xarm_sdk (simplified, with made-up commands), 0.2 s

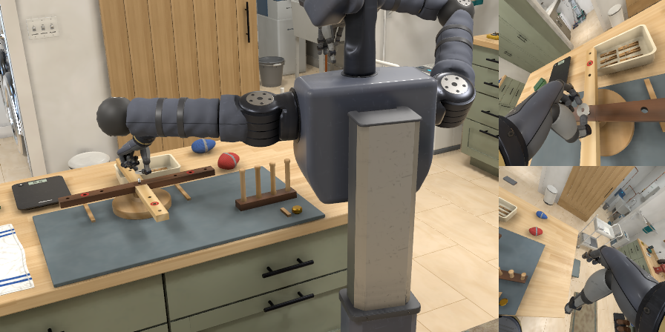R 466 -44 1353, 0 0 -100, 100 0 0, 96, tips 15 -12 123, 21 106 124, 4 106 125, -13 107 122, -28 104 102. L 529 525 1023, 0 0 -100, -77 -64 0, 13, tips 17 -27 107, 18 -65 108, 6 -44 64, -10 -41 58, -22 -41 53. Base. Camera -1292 456 1771, 91 -13 -38, -16 -99 -5
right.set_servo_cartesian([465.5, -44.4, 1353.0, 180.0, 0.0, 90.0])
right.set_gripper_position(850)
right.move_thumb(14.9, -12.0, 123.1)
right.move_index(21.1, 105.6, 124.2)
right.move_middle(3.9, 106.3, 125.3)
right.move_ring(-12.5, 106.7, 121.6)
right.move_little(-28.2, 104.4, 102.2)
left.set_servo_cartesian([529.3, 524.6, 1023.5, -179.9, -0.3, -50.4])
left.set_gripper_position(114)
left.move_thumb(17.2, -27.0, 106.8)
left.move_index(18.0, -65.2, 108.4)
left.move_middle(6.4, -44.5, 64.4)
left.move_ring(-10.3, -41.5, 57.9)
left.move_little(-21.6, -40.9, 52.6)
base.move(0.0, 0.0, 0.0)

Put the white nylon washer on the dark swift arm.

right.set_servo_cartesian([466.1, -45.1, 1352.7, 180.0, 0.0, 90.0])
left.set_servo_cartesian([529.4, 529.8, 1014.5, -179.7, -0.2, -50.8])
left.set_gripper_position(0)
left.move_thumb(17.0, -29.3, 105.2)
left.move_index(18.7, -60.1, 106.4)
left.move_middle(6.4, -44.1, 64.6)
left.move_ring(-10.5, -41.7, 57.7)
left.move_little(-21.1, -40.4, 53.2)
